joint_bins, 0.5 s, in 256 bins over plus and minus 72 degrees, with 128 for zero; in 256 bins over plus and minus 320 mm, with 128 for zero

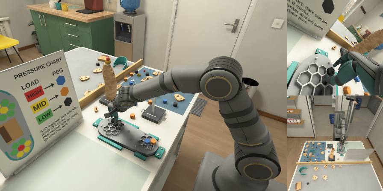R joints -8 30 -7 99 -39 25 65, 582 -22 45, 0 0 -100, 87 -49 0, 20, tips 13 17 104, 13 63 105, 6 36 62. Torso joints 515. Base. Camera 211 438 596, 36 -73 -58, -87 -49 7

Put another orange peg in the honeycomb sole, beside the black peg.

154 115 144 118 153 141 83 65 128 128 128 128 128 128 128 128 128 128 128 128 128
